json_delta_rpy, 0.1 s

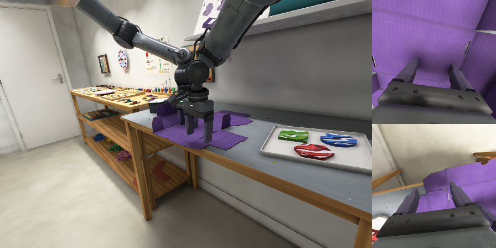R 303 -166 844, 0 8 -100, 1 100 8, 76. L 416 19 815, 0 0 -100, 0 100 0, 76. Base. Camera -108 -612 1083, 60 74 -31, 76 -65 -9

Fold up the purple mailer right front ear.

{"right": {"position": {"x": -0.3, "y": 2.6, "z": -7.1}, "rotation": {"roll": 0.0, "pitch": 0.2, "yaw": 0.1}}}
